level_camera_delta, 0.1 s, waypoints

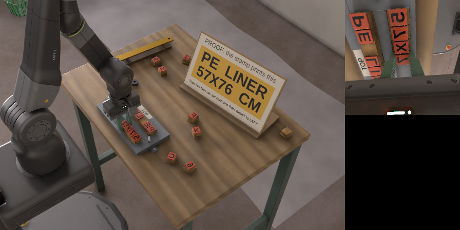R -164 1083 909, 0 100 0, -81 0 -59, 26. Base. Camera 1114, 0 75 66, 100 0 0

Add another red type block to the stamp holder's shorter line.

R501500500500500500518 B500500500
